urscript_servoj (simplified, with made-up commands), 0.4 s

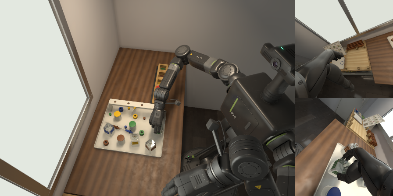R joints 53 68 -75 115 80 -41 -18, 383 -221 83, 0 0 -100, 52 86 0, 45, tips 15 17 124, 24 76 125, 6 76 125, -10 40 63, -21 39 57. L joints 110 39 -55 87 74 -112 40, 479 235 560, 0 0 -100, -100 0 0, 96, tips 15 12 123, 21 -106 124, 4 -106 125, -13 -107 122, -28 -104 102. Torso joints 352. Base. Camera 618 339 1154, -17 -59 -79, -96 28 0
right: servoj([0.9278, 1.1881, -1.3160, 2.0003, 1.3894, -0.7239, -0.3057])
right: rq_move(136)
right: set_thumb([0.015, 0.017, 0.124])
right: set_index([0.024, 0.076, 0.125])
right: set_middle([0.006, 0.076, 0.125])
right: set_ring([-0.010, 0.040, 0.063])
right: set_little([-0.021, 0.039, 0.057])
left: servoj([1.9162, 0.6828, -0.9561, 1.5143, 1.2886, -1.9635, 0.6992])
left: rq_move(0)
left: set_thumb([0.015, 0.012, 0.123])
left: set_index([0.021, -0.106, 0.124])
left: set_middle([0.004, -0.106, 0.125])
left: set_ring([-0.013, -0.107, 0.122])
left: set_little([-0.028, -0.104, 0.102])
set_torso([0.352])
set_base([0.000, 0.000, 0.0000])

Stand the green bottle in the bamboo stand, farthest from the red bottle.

right: servoj([0.9960, 1.2541, -1.2549, 2.0792, 1.4562, -0.8146, -0.2627])
right: rq_move(175)
right: set_thumb([0.016, 0.037, 0.120])
right: set_index([0.023, 0.065, 0.123])
right: set_middle([0.006, 0.065, 0.122])
right: set_ring([-0.009, 0.040, 0.058])
right: set_little([-0.021, 0.040, 0.053])
